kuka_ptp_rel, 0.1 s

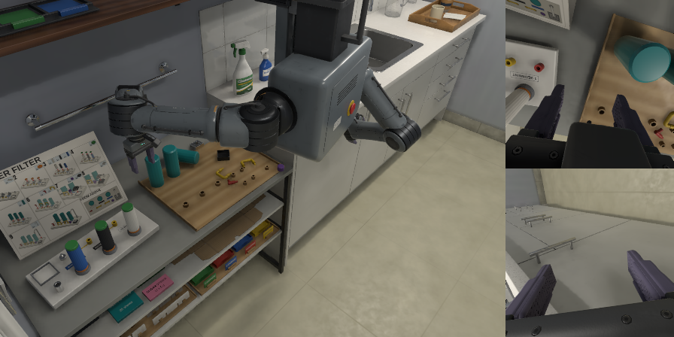R joints -55 -3 29 118 34 -48 -47, 19 -593 66, -4 -71 -70, -2 70 -71, 94. L joints 90 28 -110 76 -71 5 133, 564 211 184, 0 1 -100, -11 -99 -1, 66. Torso joints 507. Base. Camera -387 925 1118, 41 -64 -65, -84 -54 0

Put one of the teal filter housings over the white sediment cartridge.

R: PTP_REL {A1 0.10, A2 0.05, A3 -0.01, A4 -0.15, A5 0.00, A6 0.05, A7 0.02}
L: PTP_REL {A1 -0.50, A2 -3.73, A3 0.39, A4 -2.84, A5 -0.33, A6 0.42, A7 1.02}
